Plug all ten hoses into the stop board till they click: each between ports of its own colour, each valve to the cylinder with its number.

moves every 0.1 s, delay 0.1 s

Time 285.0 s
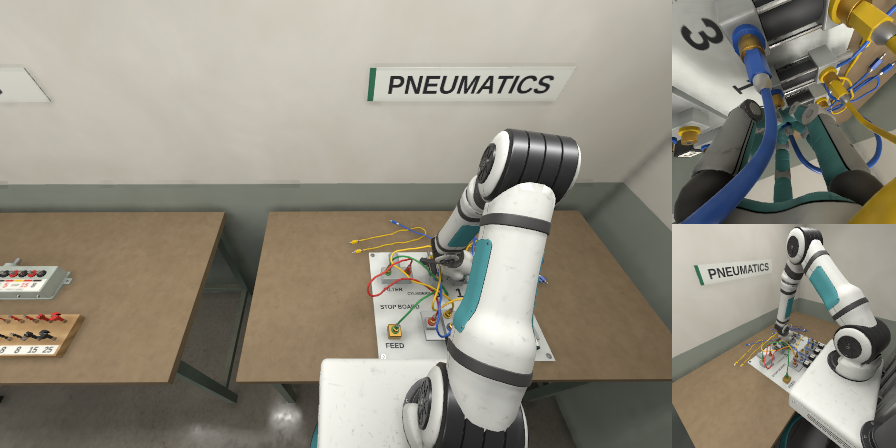C550 R612708372553583519577444529007t500493640i509498645m510508645r489510644l490498645e569560327

R501504499
hold
hold
hold
hold
R502505500
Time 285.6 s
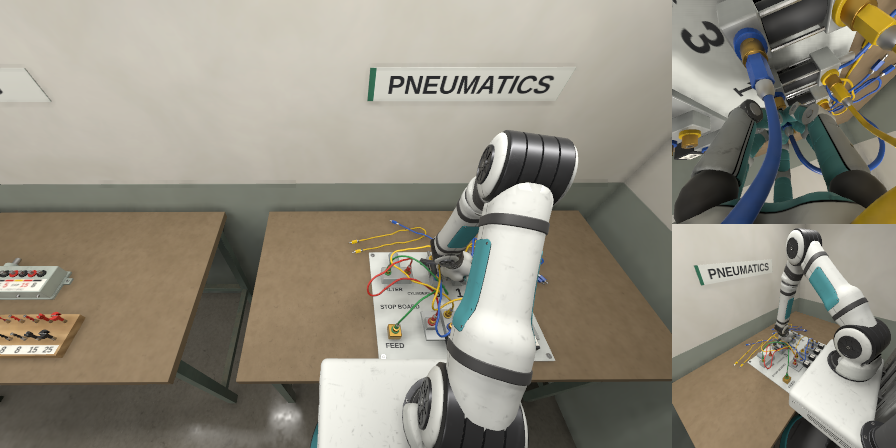C550 R612709372553583519577444529007t500494640i509498645m510508645r489510644l490498645e569561328

R502508500
R502510500
R503513501
R504513501
R504513501
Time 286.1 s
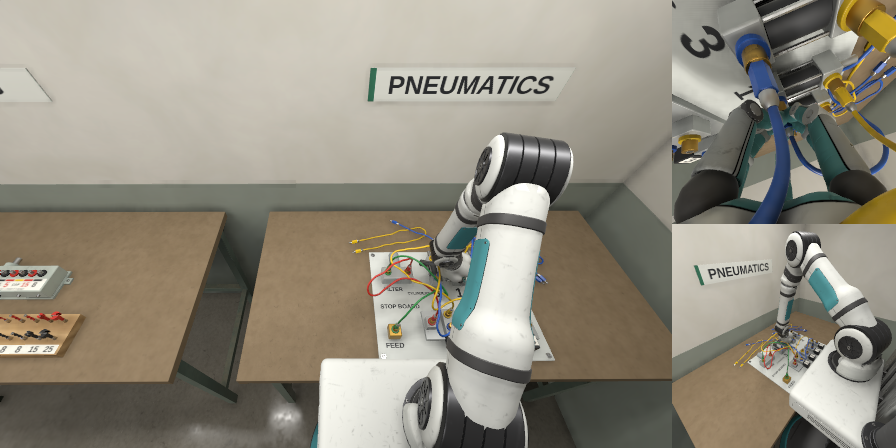C550 R612711373553582519577443529007t500494640i509499645m510509645r489511644l490499645e570563330

R505514501
R505515501
R505515502499500500500
hold
hold
R503508501
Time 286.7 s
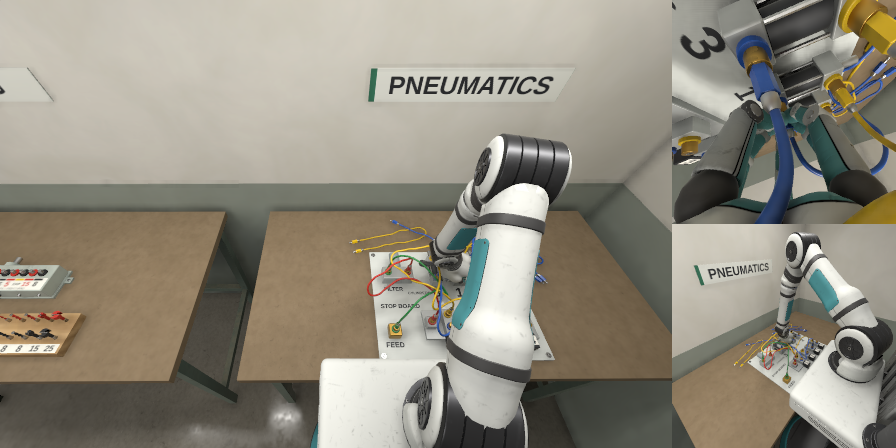C550 R613711374553582520577443529007t500495639i509500645m510510645r489511644l490499645e571563331

R502502500
R501499500
R501498500
R501497500
hold
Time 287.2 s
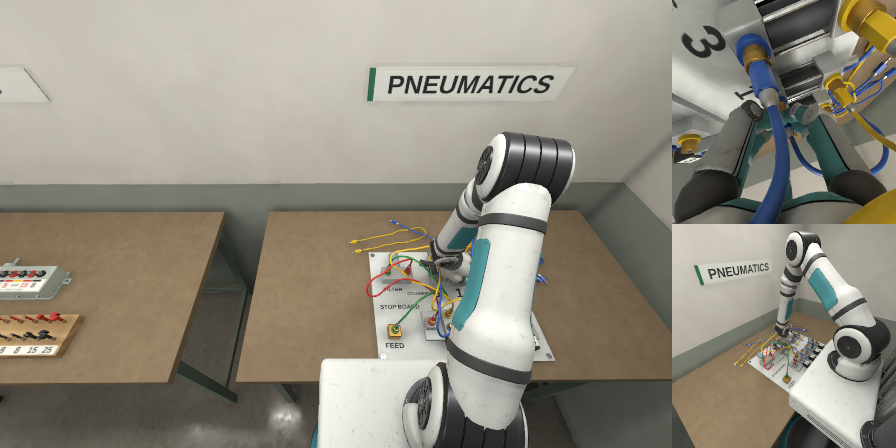C550 R611710372553583519578444529007t500494640i509499645m510509645r489510644l490498645e570562329

hold
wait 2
R501499500t500513490i473508478m482478480r517480482l527508479
Rt500501500i499500500m500499500r500499500l501500500
Rt500499500i501500500m500501500r500501500l499500500
hold
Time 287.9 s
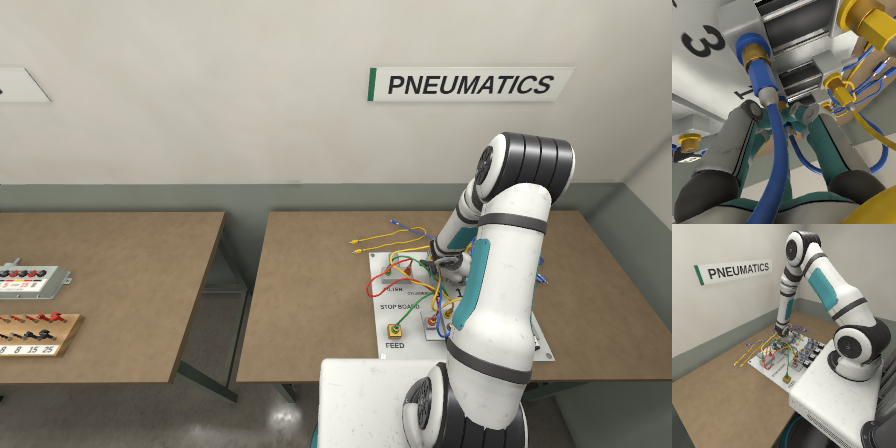C550 R612710372553583519577444529010t500493641i510498646m511510646r488511645l488498646e570562329

Rt500500499m499500499r501500499
Rt500500499i500500499m500499499r500500499l500500499
Rt500496500i504499499m502503499r498503499l496499499
Rt500490503i509496500m502505500r497508500l490496500
Rt500489504i510496501m502506500r497510501l488495500
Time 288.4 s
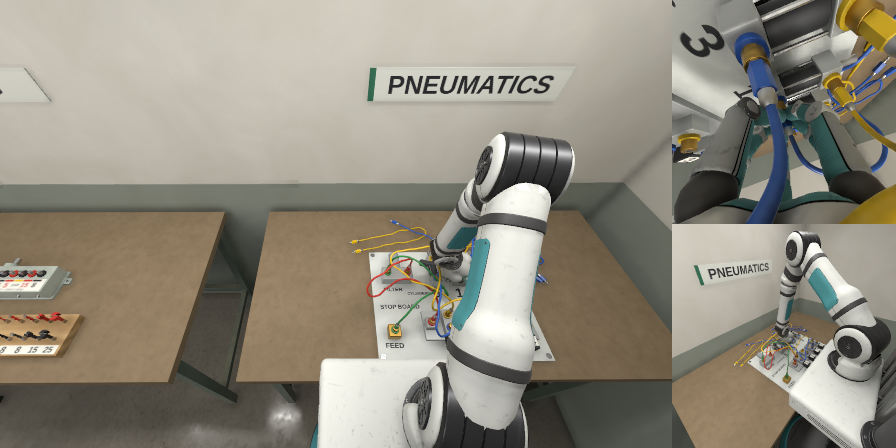C550 R612710372553583519577444529016t500490641i513497645m513513646r486513644l486497645e570562329

Rt500491504m501505501r499507502l493496501
Rt500494503i504498501r500502502l497498501
R499499498t500494502i504498500m502504500r500501501l498499501
R496493497t500492501i506497500m504506500r498503500l495498500
R492485496t500490500i509497500m505508500r496506500l492497500
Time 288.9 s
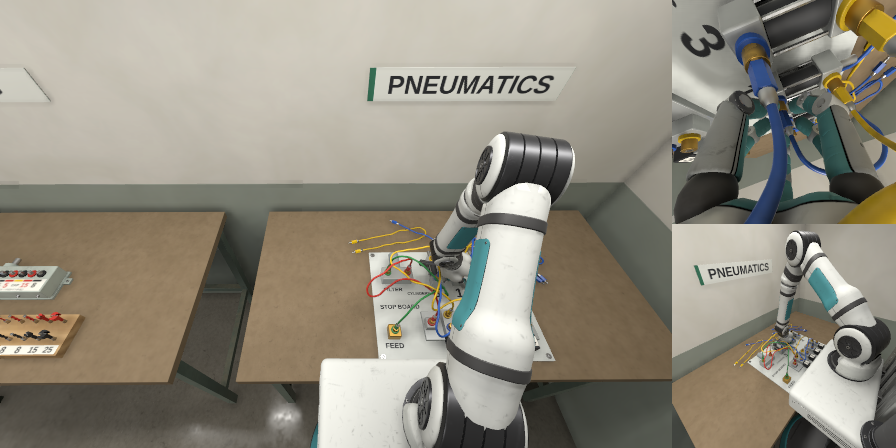C550 R611710372553583519577444529033t500476646i523493646m514519646r484521646l476492646e569562329

R484476493t500492500
R478469491500500501500
R475468490499500504500
R476469490497500507500
R481471492496500509500
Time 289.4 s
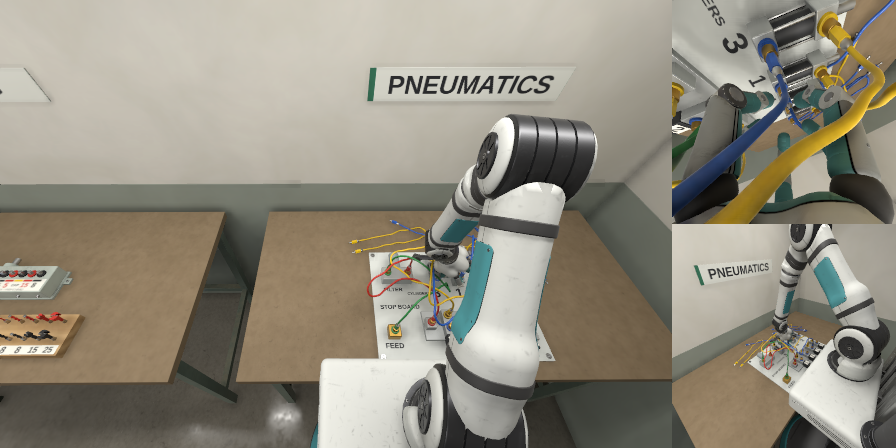C550 R601695368550585518579447530050t500467646i531490646m519526646r480527646l469490646e563550319

R485473494496500510500
R489474495497500510500
R491474496497500509500
R493478496497500506500
R494484497498500504500
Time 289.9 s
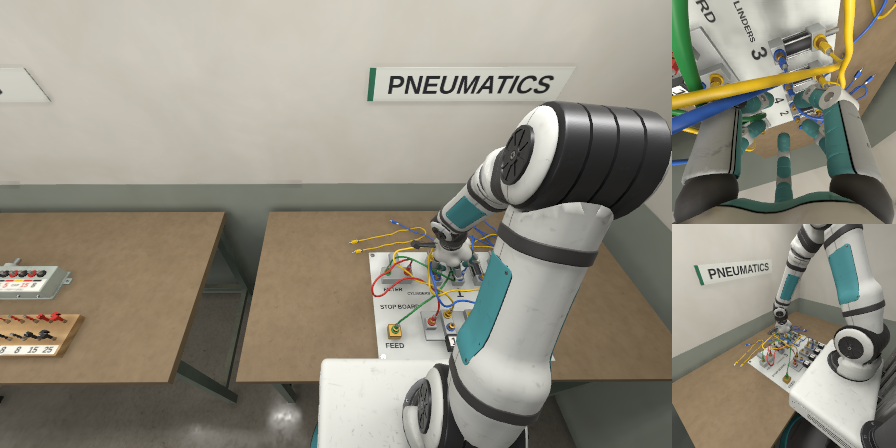C550 R593681366535593513587463533050t500467646i531490646m519526646r480527646l469490646e559538304

R497491498
hold
hold
Rt500500501
hold
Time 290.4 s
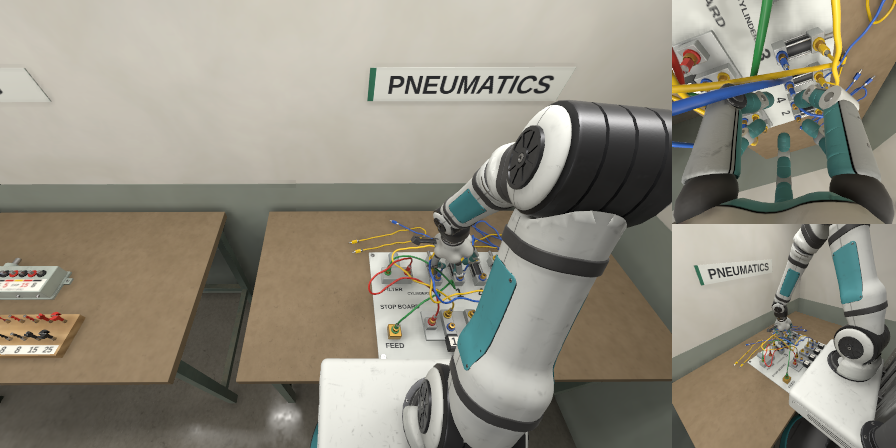C550 R592678365533594512588465533050t500467646i531490646m519526646r480527646l469490646e559536300

hold
R500499498
hold
R501499498
hold
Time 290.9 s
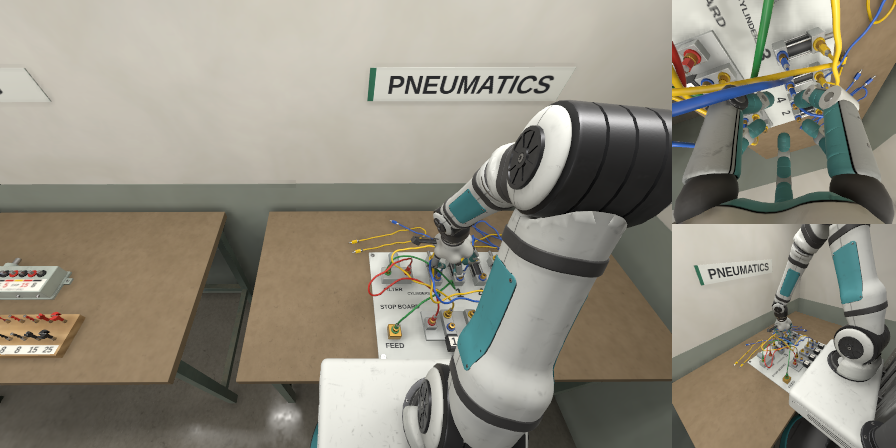C550 R592678365533594512588465533050t500468647i531490646m519526646r480527646l469490646e559536300

Rt500500499
hold
hold
Rt500499500
Rl499500500
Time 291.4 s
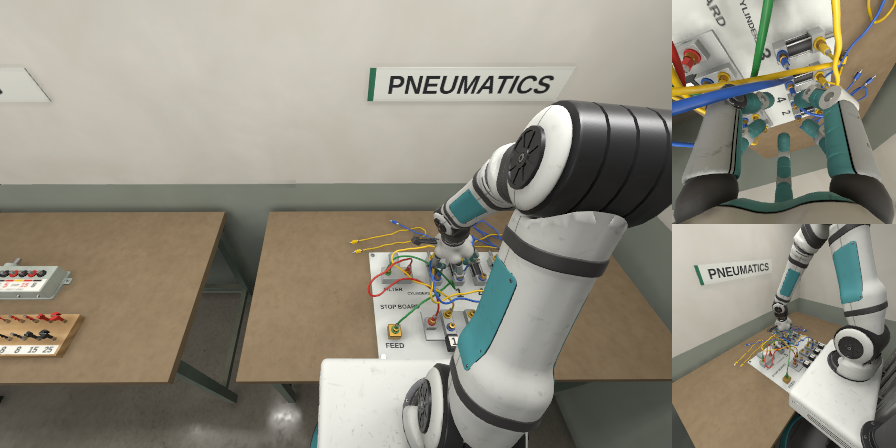C550 R592678365533594512588465533049t500468646i531490646m519526646r480527646l469490646e559536300

R500493499500500501500t500503500i497501500m498497500r502497500l502501500
R501483500t500507500i493502500m496495500r504495500l506502500
R502468504500499502500t500510500i490503500m494492500r506492500l509503500
R501454510499497504500t500511500i489503500m493491500r507491500l511503500
R496460525498496505500t500505500i495501500m497496500r504494500l510503500
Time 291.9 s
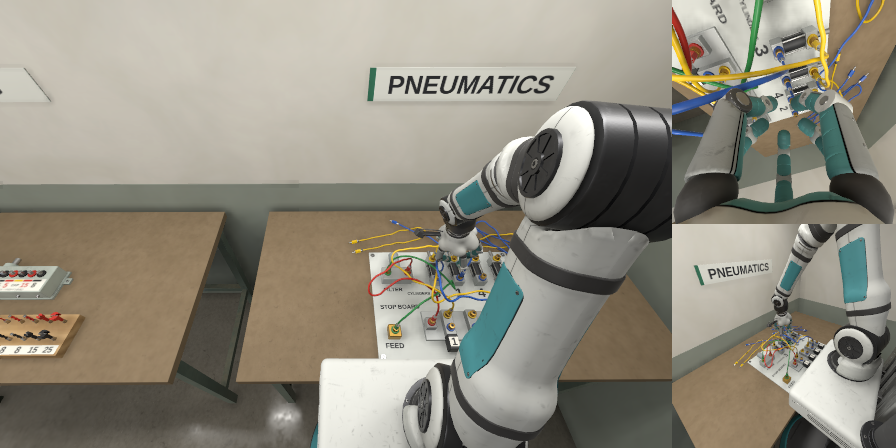C550 R593668367531594512588467535035t500475646i524492647m515521647r484521647l474492646e558534294

R490479543497495505500t500505500i495502500m497496500r503496500l504501500
R487495555497494506500t500501500i499501500m499499500r501499500
R485503558498494507500t500508496i488504494m493490494r507490494l509503494
R485505557498494507500t500501500i498500500m499499500r501498500l501501500
R484505556498493507500t500504498i493502497m496494497r504494497l507502497
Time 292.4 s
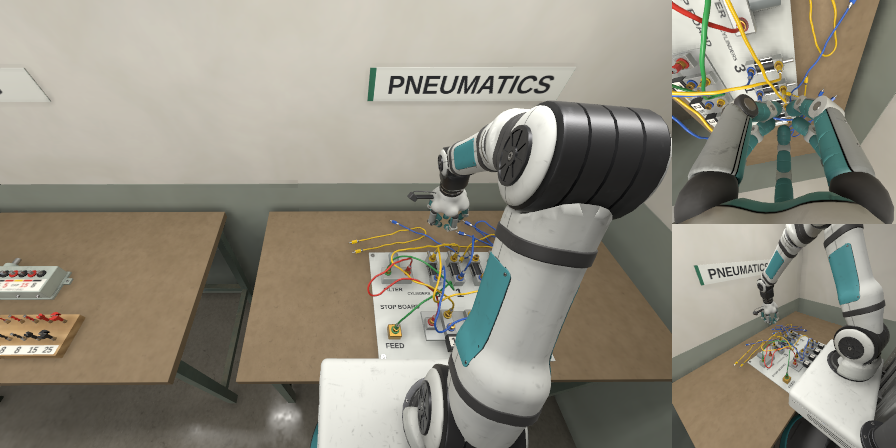C550 R585661393518598509587479545016t500484645i515495645m509513644r490513645l484495644e558538303

R485508554499493507500t500509495i487504492m492489492r508489492l513504493
R487513553500493507500t500498502i503499502m502502502r499502502l498499502
R490524548500493507500t500495503
R494537540500493507500i508498504m505506504r495507504
R497546534500494507500t500493501i508498502m504506502r495507502l493498502
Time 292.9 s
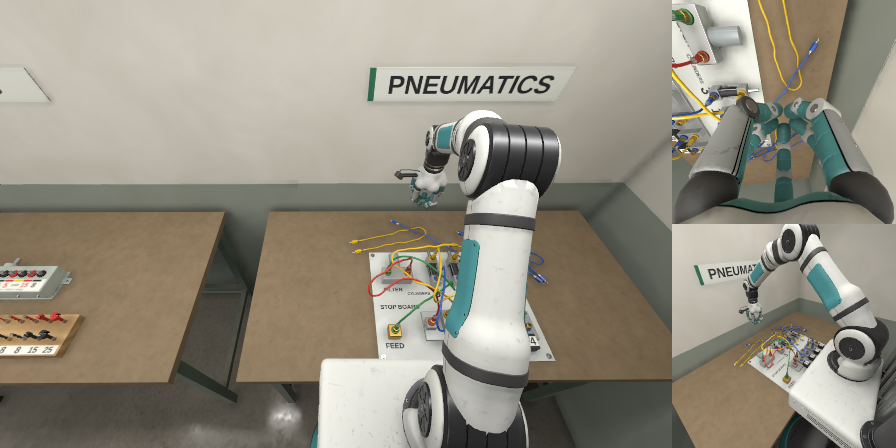C550 R577670422504600507582492557017t500483646i515495646m510513646r491513646l485494646e560557326

R498550531500494507500t500493500i507498500m504506500r496506500l493498500
R499550529500495506500i506498500l494499500
R499547527501496505500m502503500
R499541523501496504500
R500534518501497503500
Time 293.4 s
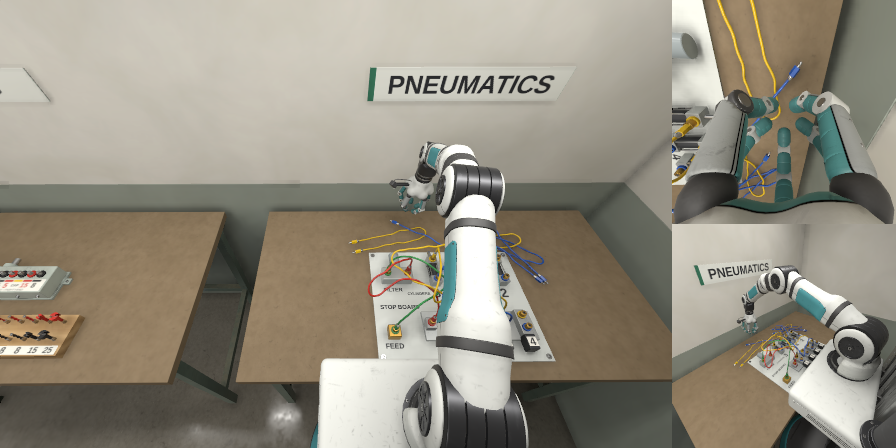C551 R575697439492600506576503565032t500476646i523493646m514519646r486519646l477493646e564587343

R500524513
R500514508501500501500
R500507504
hold
hold
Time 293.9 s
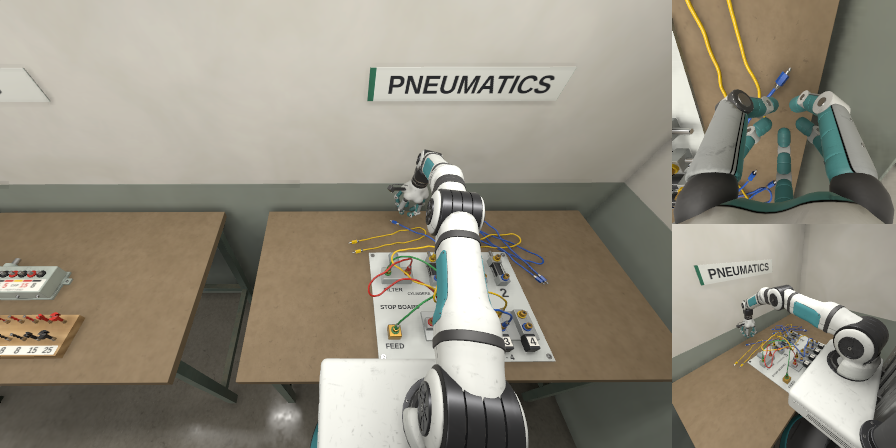C551 R575707445489599506574504567032t500475646i523492647m514519646r486519646l477493646e565606347

hold
hold
R501491499
R500481498
R500469498
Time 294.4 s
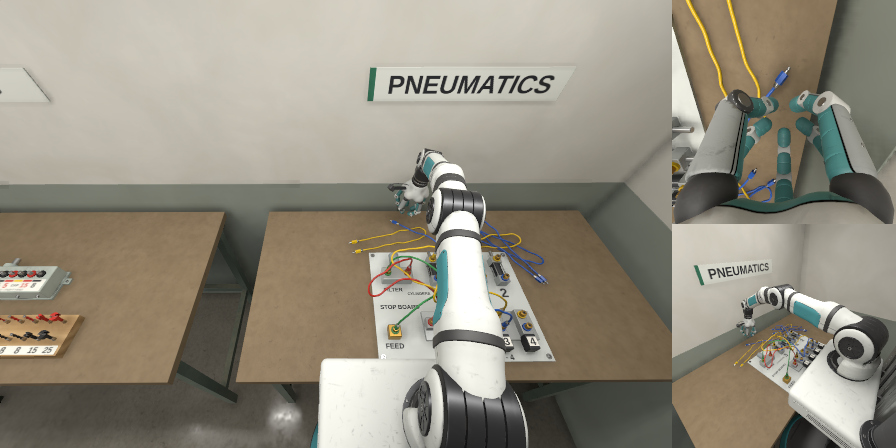C551 R575704445489599506575504567032t500475646i523492647m514519646r486519646l477493646e565605347

R500460498
R500455499499500499500
R500454499498500497500
R500456499498500496500
R500460499498500496500
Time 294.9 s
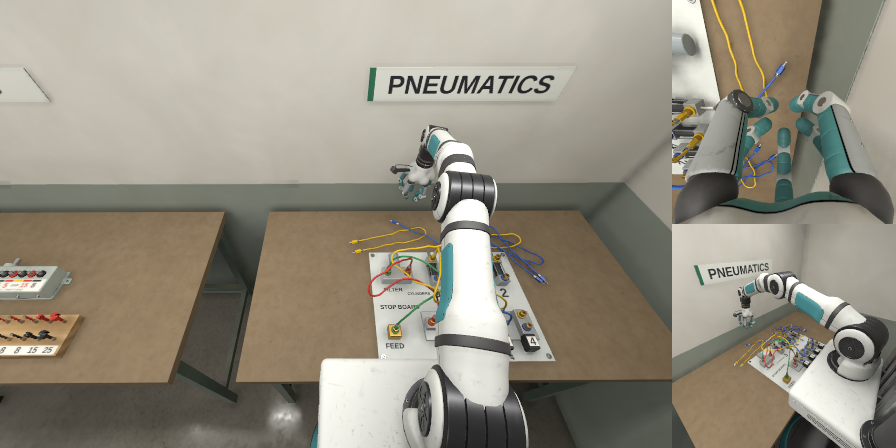C551 R575680445493600504575502567032t500475646i523492647m514519646r486519646l477493646e564590344

R500470499498500498500
R500480499499500499500
R500490498
hold
hold
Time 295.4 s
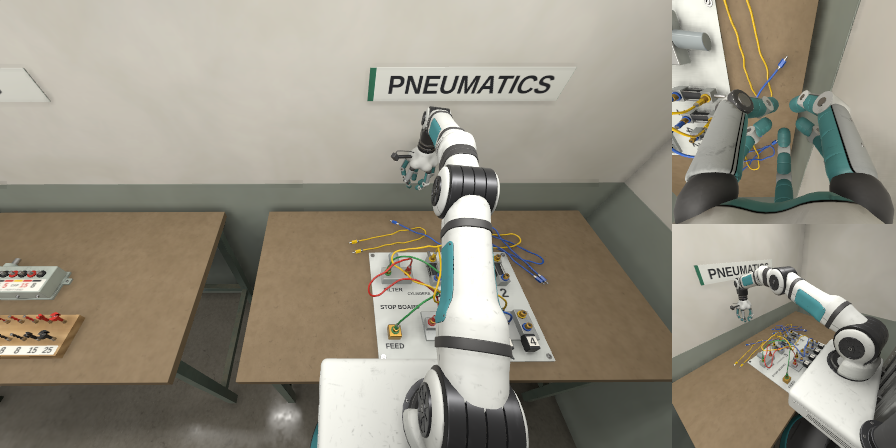C551 R575670445495600503575502566032t500475646i523492647m514519646r486519646l477493646e563588344

hold
B500504500
B502516500
B504530500
B504537500
B503532501
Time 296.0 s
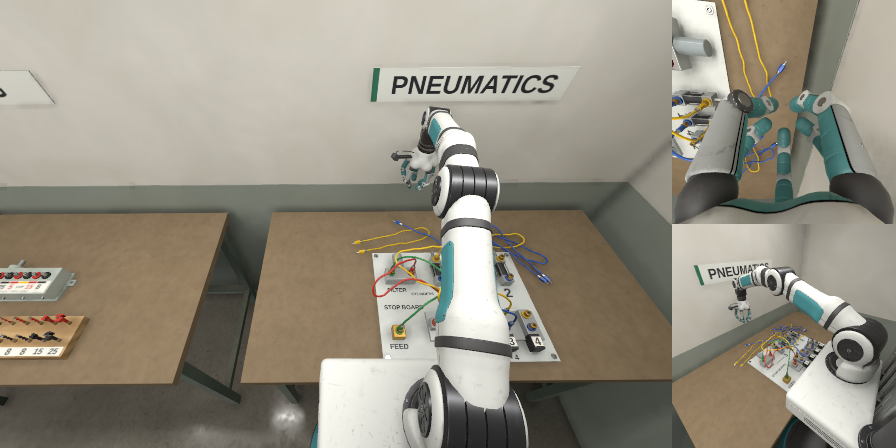C550 R574671445495600503575502566032t500475646i523492647m514519646r486519646l477493646e560588344

B502518501
R507498498500500500500
hold
hold
hold
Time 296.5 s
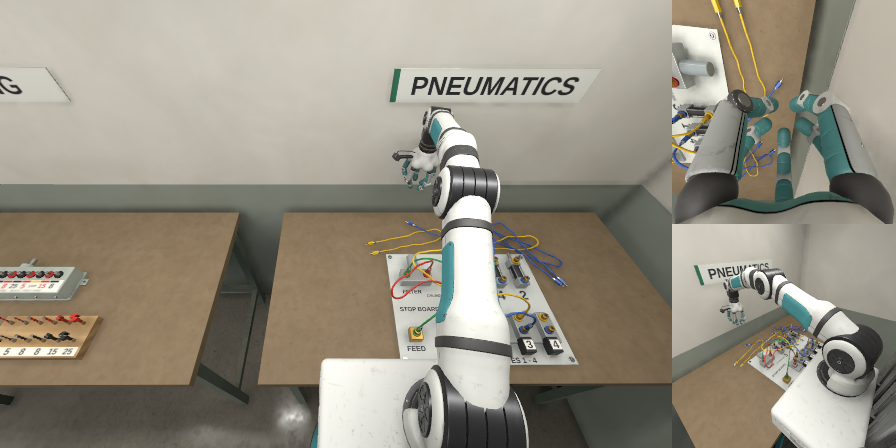C551 R576670445496600502575502566032t500475646i523492647m514519646r486519646l477493646e563588344

R495499499
hold
hold
hold
R504507498
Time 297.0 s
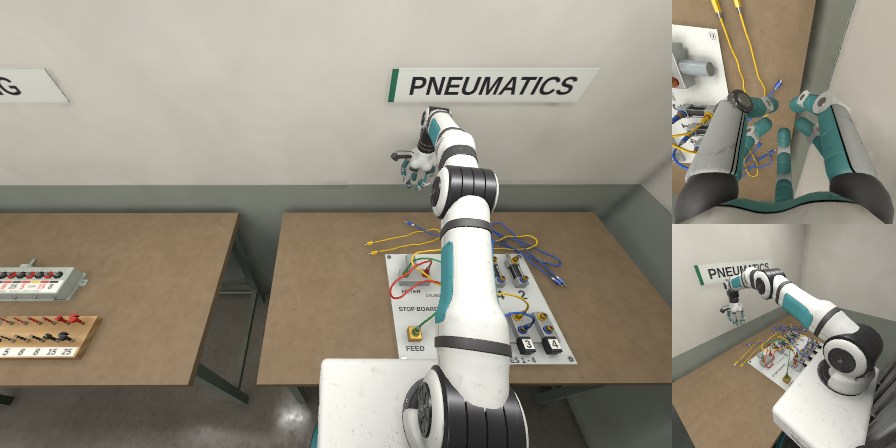C551 R575670445496600502575501567032t500475646i523492647m514519646r486519646l477493646e563588344

R508516497
R514529496501501502500
R518537496502502503500
R520543495502502503500
R521543495502502502500
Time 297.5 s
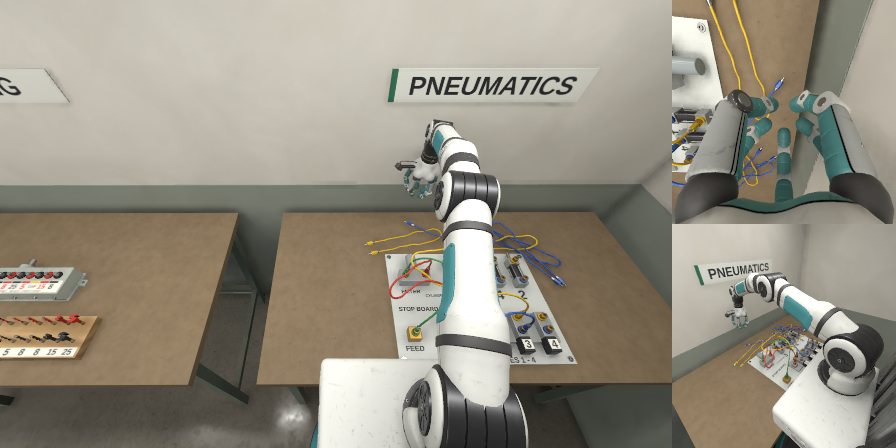C551 R580683444494600504576503565032t500475646i523492647m514519646r486519646l477493646e566593345

R520542495502502502500
R518538495502502502500
R513528496
R508517497
R503508498
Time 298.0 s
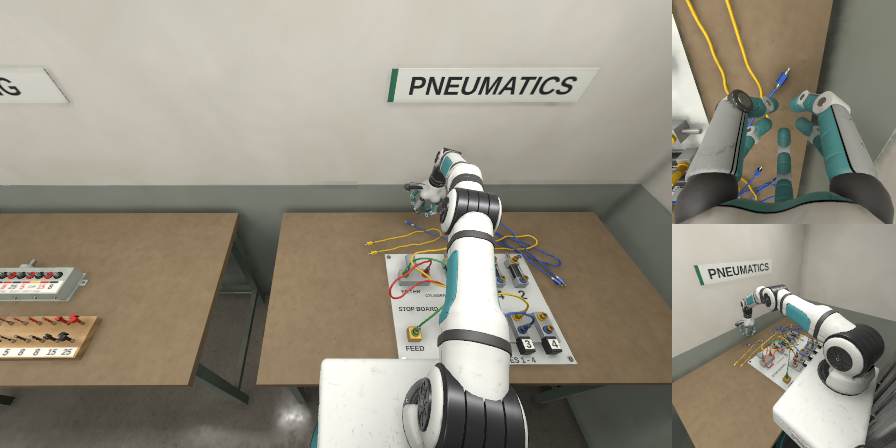C551 R590704442490599506578504563032t500475646i523492647m514519646r486519646l477493646e572605345

hold
R500499498500500501500
hold
R500499499500500500500
hold
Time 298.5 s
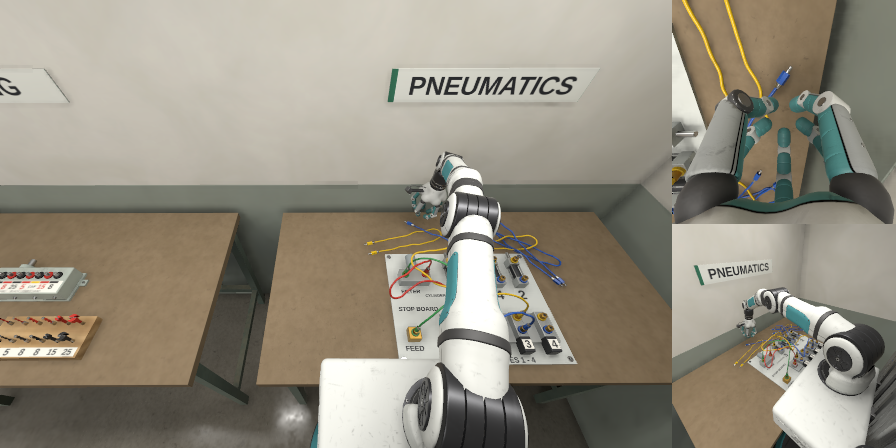C551 R591707442489599507578504563032t500475646i523492647m514519646r486519646l477493646e573608346

hold
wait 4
R500498499
hold
hold
hold
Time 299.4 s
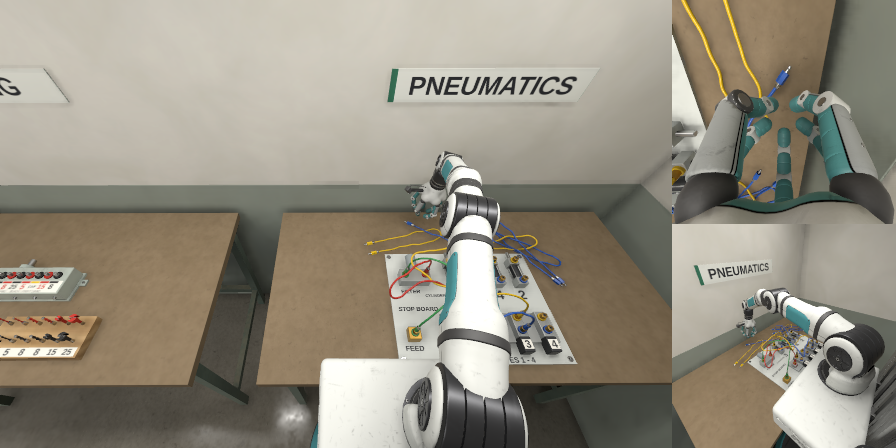C551 R591706442490599506578504563032t500475646i523492647m514519646r486519646l477493646e573608346

R495505498
R490513498
R486520498
R485524499
R487527499
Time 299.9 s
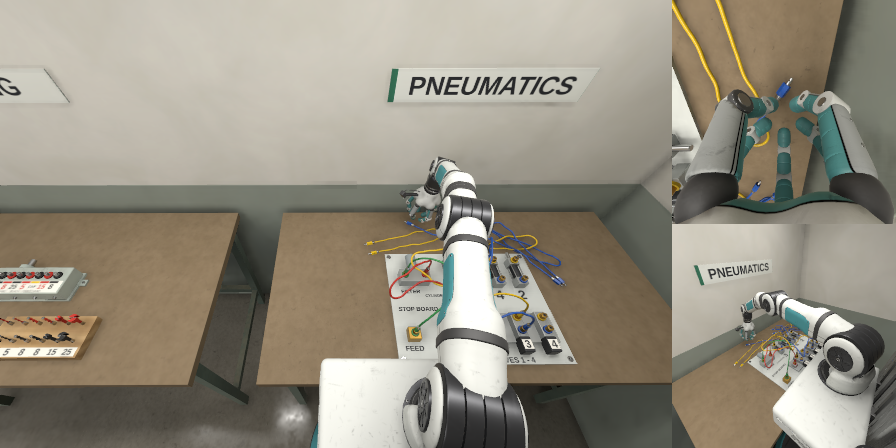C551 R586713442490599506578504563032t500475646i523492647m514519646r486519646l477493646e571610346

R490526499
R494520498
R498513498
R500508499
R501505499
